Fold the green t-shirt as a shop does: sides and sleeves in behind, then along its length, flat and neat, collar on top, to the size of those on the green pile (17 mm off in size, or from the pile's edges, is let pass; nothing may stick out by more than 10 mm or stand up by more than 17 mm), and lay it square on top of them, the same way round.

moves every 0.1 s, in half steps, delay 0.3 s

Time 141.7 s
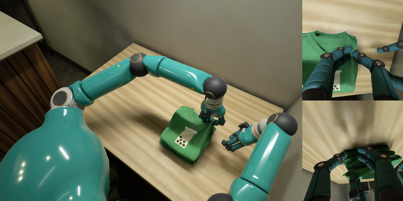C551 R576670334471593525428496431024t500479645i512520647m488520646e543632266 L560664351519598507579489439000t500507644i512492646m488491646e487617389

L509510496502500505500
L506510497
L506510497501500503500
L505508498501498503500
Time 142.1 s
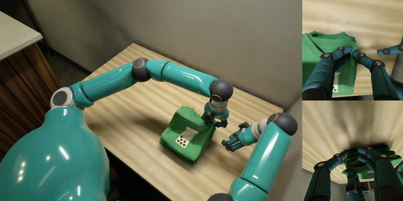C551 R576670334471593525428496431024t500479645i512520647m488520646e543632266 L562666351515599508579493439000t500507644i512492646m488491646e489618383

L504506498501498503500
L504506498501500503500
hold
hold
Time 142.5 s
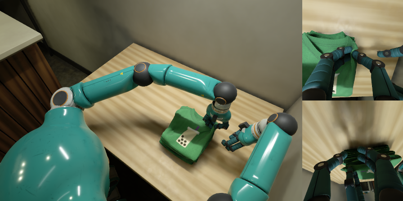C551 R576670334471593525428496431024t500479645i512520647m488520646e543632266 L564668350512599508580495440000t500507644i512492646m488491646e491620380

hold
L499500502
L496500502
L496502502
